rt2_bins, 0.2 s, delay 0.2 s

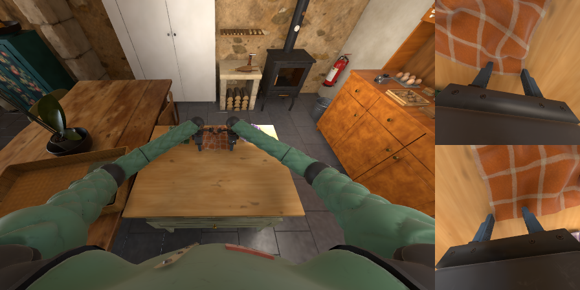R 807 -95 797, 0 0 -100, 100 4 0, 60. L 806 121 796, 0 0 -100, -100 -4 0, 60. Base. Head 0 50. Camera 143 0 1608, 64 0 -77, 0 -100 0

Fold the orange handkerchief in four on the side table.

0 129 128 126 128 128 128 117 128 128 127 128 128 128 116 128 128 128 128 128
